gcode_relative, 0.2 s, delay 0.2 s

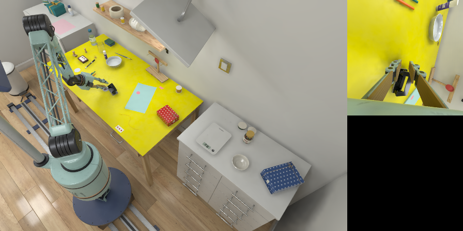R 773 107 41, 58 -40 -71, 59 -40 70, 30. Base. Camera -473 -660 1445, 58 7 -81, 14 -99 1

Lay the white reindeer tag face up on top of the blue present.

G91 G1 X-5.8 Y4.6 Z-4.3
